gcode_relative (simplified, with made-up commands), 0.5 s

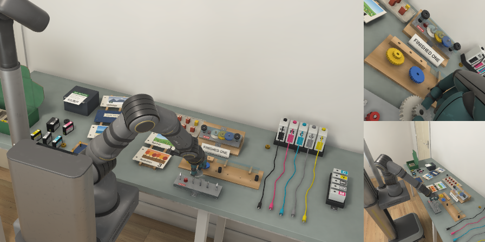R 365 -250 61, 0 0 -100, 97 -26 0, 6, tips 15 24 90, 15 48 91, 5 37 56. Base. Camera -894 -551 1166, 79 24 -56, 33 -94 7

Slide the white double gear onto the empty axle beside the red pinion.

G91 G1 X-7.1 Y5.4 Z-8.7 A0.0 B0.0 C0.0 S3.8
